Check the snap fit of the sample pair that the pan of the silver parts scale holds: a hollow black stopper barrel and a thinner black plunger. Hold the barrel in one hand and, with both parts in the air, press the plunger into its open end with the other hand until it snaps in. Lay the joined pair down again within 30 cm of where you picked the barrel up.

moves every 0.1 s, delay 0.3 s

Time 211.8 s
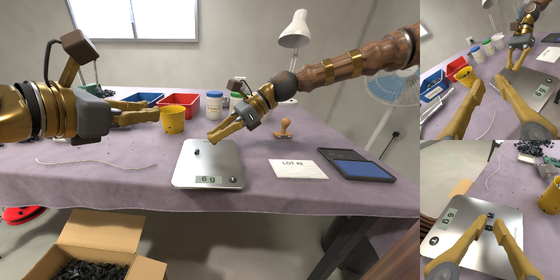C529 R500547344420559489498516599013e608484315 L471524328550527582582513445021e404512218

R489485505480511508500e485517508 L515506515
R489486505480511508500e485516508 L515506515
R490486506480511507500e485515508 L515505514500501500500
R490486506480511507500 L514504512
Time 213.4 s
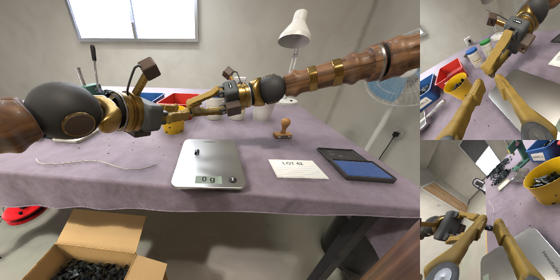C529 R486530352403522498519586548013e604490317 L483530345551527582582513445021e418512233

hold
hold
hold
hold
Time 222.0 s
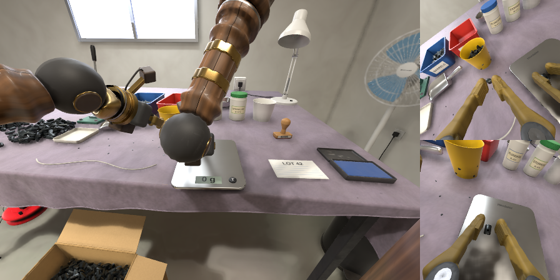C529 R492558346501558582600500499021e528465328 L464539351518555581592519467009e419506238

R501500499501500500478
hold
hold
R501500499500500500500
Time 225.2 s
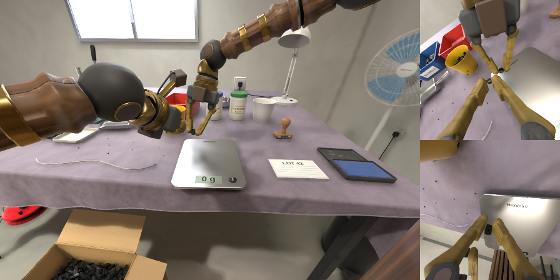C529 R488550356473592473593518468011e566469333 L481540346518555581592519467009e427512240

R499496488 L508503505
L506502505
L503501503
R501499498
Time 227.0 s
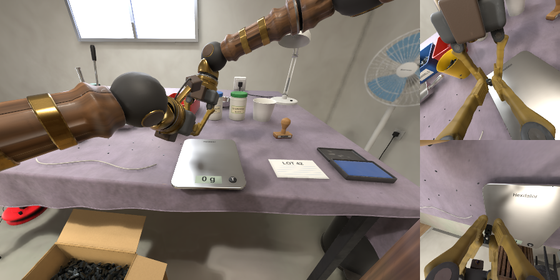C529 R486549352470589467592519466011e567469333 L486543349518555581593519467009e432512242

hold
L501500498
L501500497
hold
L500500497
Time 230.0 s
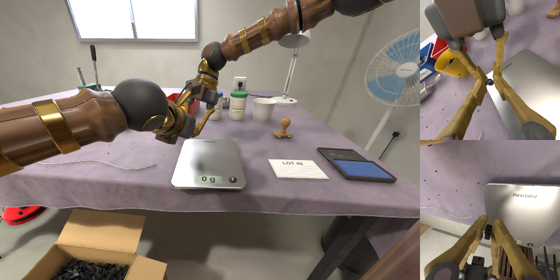C529 R486549352470589467592519466011e567469333 L486545349518555582593519467015e432513242

L507483503
L506487503
hold
hold
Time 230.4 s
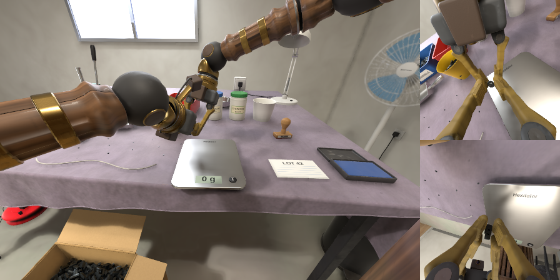C529 R486549352470589467592519466011e567469333 L487541350518555582593519467015e433511243

L501499499500500500485
hold
L501499498
hold
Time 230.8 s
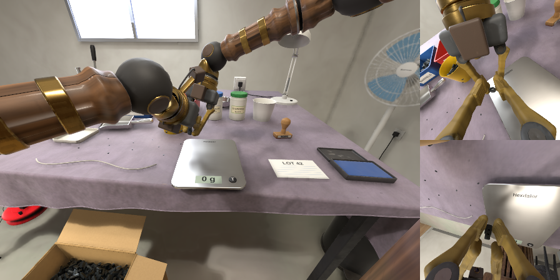C529 R486549352470589467592519466011e567469333 L488539351518555581593519467015e434510244

hold
hold
L501500498
L501502498
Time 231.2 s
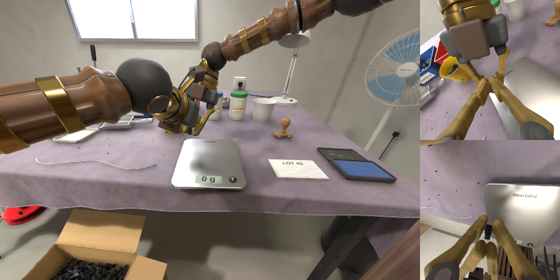C529 R486549352470589467592519466011e567469333 L488539351518555582593518467000e434510244

L501503499
L501505499
L501506499
L500507499
L500509500
L500511500
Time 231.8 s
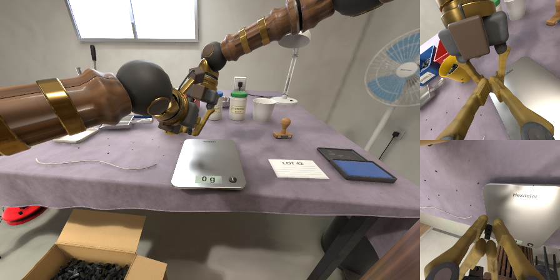C529 R486549352470590467592519466011e567469333 L488540351518555582593518467000e434510244

L499512500
L499511500
hold
hold
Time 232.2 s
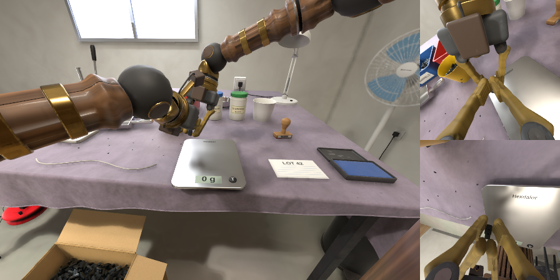C529 R487550352470590468592518466011e567470333 L488541351519554582593518467000e434511244

L499509499
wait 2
L499510500
L499512500
hold
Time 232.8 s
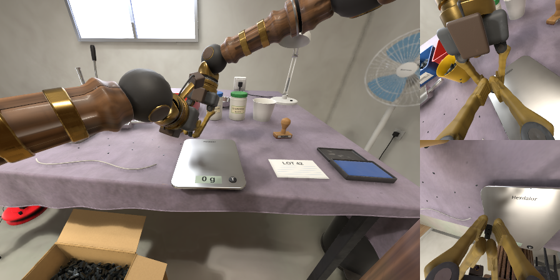C529 R487550352470590468592518466011e567470333 L488542352519554582593518467000e434511244

hold
hold
L498513500
L498514500
L498514500
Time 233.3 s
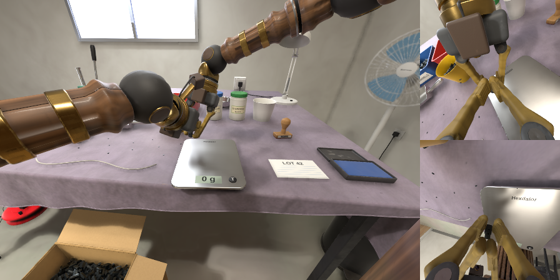C529 R487551352470590468592518466011e567470333 L488542352519554582593518467000e435511244

hold
hold
L497515500
L497516500
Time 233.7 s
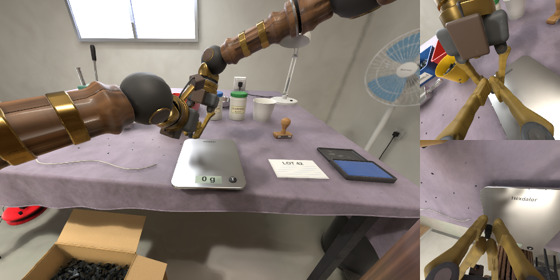C529 R487551352470590468592518466011e566470333 L488542352519554582592518467000e435512244

L497516500
hold
hold
hold
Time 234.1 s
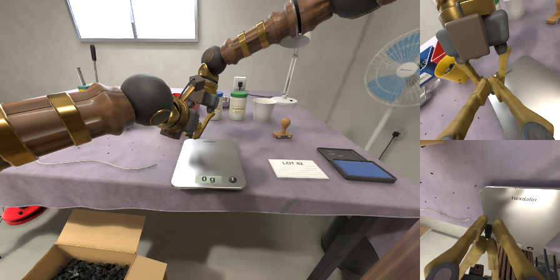C529 R487551352471590468592518466011e566470333 L488543352519553582592518466000e435512244

L496516499
L496518499
L496518499
hold
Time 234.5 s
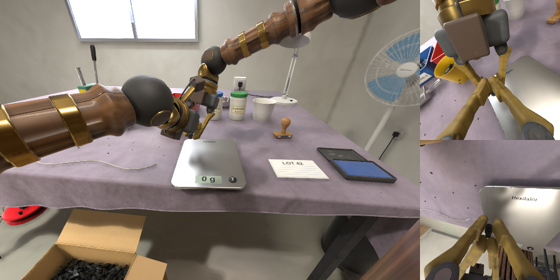C529 R487552352471590468592518466011e566470333 L489543352519553582592518466000e435512244

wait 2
L497509498
L498503498e505497504
L499497499e505495505
L500494499
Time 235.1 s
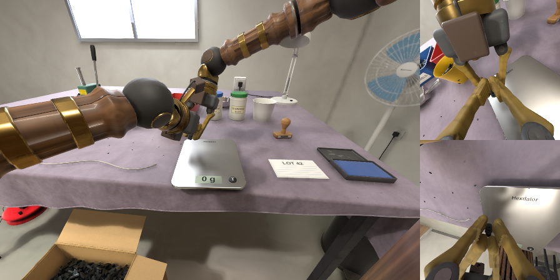C529 R487552352471590468592518466011e566470333 L489544353520553582592518466000e435512244

L501493498
L501492496
L500491491
L499489486
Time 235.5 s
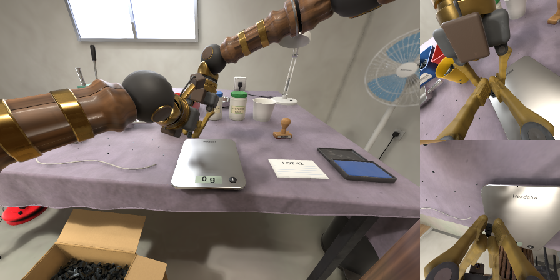C529 R486550352470590467592519466011e567470333 L488541353518555582593518467000e436511245

L498486481499500498500
L496486479498499495500
L495489481495498489500
L495494485493498484500
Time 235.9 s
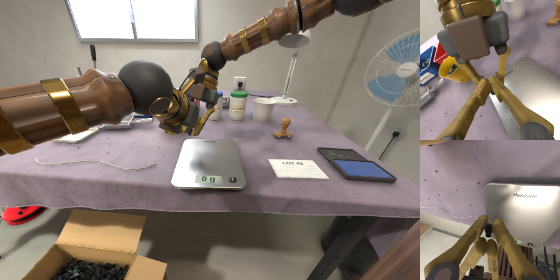C529 R486548352470589467592519466011e567469333 L488538350518555582593518467000e432510244

L496498490492497480500e492505492
L496500493491497478536e495506493
R501498498 L497501494491497478500e497507494
R500496497 L496502494491497478500
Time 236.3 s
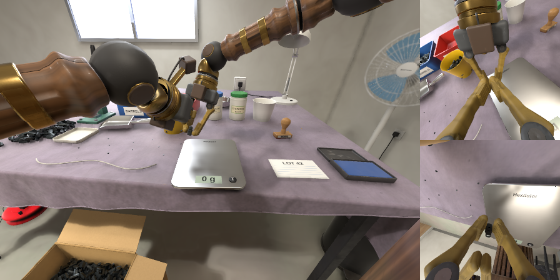C529 R486549352470589467592519466011e567469333 L486535345524557579595504469000e427511241

R499494497 L497502494491497478500
R499493496 L497501494491496478500
R499492496 L496501494490496478500
R498492496 L496501494491497478500e501507496
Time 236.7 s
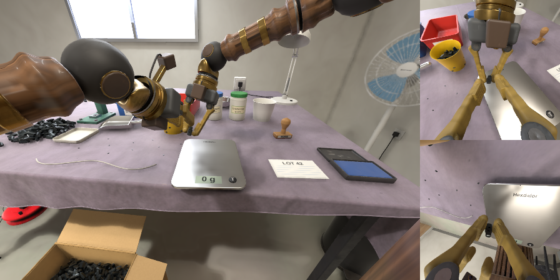C529 R486548352470589467592519466011e567469333 L484536344535557574594477473036e426514238

R498492496 L496501494491497478500e502508495
R498492496 L497501494491497478500e504509496
R499493496 L496500495491496478500e505508497
R499494496 L496501494491496478500e506509497
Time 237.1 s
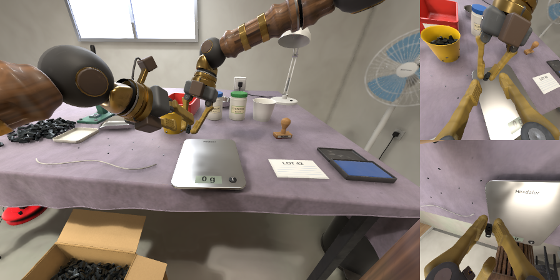C529 R485546351470589467592519466011e567468333 L483536342547555570585452481036e425517235

R500495497 L496500495491496478500e507509497
L496500495491496477500
L496500495491497477500
L496500495491497478500
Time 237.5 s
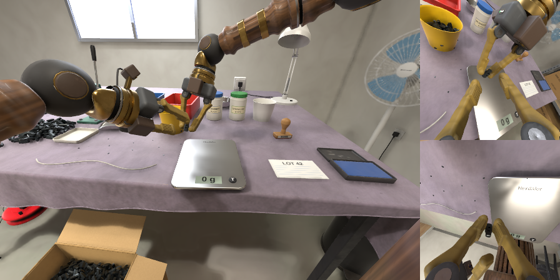C529 R484544350470589467592519466011e566467333 L481537341557549566571430491036e425520232

L496499495491496478500
L496500495491496479500
L498500497492497481500
L501501500494498485500
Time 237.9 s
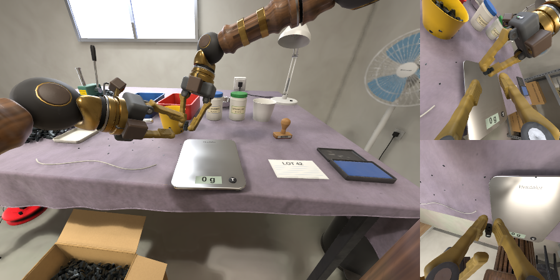C529 R484544350470589467592519466011e566467333 L479538340566539564550413502036e426524230

L507502504496498490500
L511503506e514495515
L509502505499499498500e511493514
hold
